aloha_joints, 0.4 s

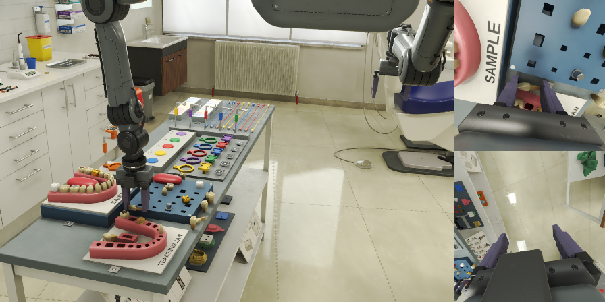R joints 32 -2 -3 69 2 -101 2, 605 -213 305, 0 0 -100, 0 -100 0, 94. L joints 12 72 -103 86 0 -14 -81, 59 501 43, 0 0 -100, 8 -100 0, 46. Torso joints 785. Base. Camera -1032 -28 690, 91 22 -37, 24 -97 3
[0.217, 1.249, -1.797, 1.500, -0.003, -0.243, -1.418, 0.48, 0.557, -0.030, -0.060, 1.210, 0.036, -1.768, 0.032, 1.00, 0.785, 0.000, 0.000, 0.000]

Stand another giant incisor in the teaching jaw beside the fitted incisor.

[0.183, 1.296, -1.692, 1.563, -0.069, -0.264, -0.926, 0.45, 0.557, -0.030, -0.061, 1.210, 0.036, -1.768, 0.032, 1.00, 0.785, 0.000, 0.000, 0.000]
